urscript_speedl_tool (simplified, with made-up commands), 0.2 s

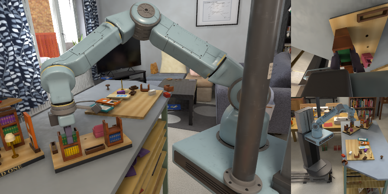R -244 301 531, 0 100 0, -49 0 87, 22. Camera 393, -1 32 95, 100 4 0

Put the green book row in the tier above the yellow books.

speedl(in_tool([0.000, 0.000, 0.000, -0.01, 0.01, 0.00]), a=5)
rq_move(123)
